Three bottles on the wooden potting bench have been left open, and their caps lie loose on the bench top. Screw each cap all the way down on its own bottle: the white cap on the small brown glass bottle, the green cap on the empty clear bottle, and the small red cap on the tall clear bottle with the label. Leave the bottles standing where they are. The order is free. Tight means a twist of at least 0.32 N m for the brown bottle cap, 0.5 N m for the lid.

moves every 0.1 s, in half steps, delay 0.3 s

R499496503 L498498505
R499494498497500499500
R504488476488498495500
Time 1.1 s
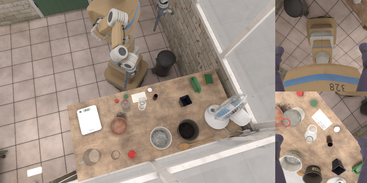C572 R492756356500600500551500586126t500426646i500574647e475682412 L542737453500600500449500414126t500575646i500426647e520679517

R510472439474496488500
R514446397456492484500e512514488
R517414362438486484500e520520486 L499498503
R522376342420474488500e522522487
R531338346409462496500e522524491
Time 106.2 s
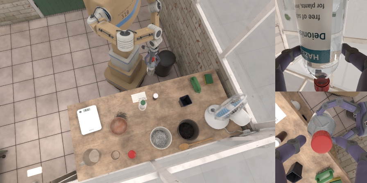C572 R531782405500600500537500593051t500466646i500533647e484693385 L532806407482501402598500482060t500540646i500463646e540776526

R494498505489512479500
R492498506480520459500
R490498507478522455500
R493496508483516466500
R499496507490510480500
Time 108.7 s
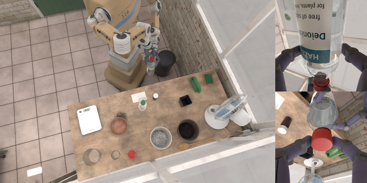C572 R531783405530594482551500586027t500480645i500523646e480694382 L532806407482500402598500482060t500540646i500463646e540776526

Lt500478495i500532492
Lt500492499i500511499
Lt500501500i500499500
Lt500503500i500498500
Rt500527487i500458477 Lt500505500i500497500
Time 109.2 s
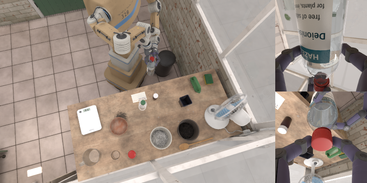C572 R531783405530594482551500586026t500480645i500523646e480694382 L532806407482500402598500482061t500540646i500462646e540776526

Rt500521492i500466484 Lt500511500i500490500
Rt500515495i500474490 Lt500511500i500489500
Rt500515495i500475490 Lt500505500i500492500
Li500498500
Ri500476490 Lt500498500
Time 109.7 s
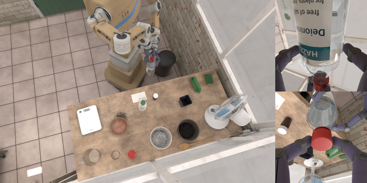C572 R531783405529594482551500586027t500479645i500523646e480694382 L532805407482500402598500482075t500547646i500456647e540776526

R499494503 Lt500504500i500496500
R498494496 Lt500505500i500495500
R495494489
R491494473
R488494457e466500477
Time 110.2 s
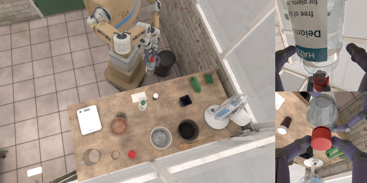C572 R531783405529594482551500586028t500478646i500523646e480694382 L532805407482500402598500482088t500553646i500448647e540776526

R480496443
R472494429
R460494415
R449492402
R439492396e397516464
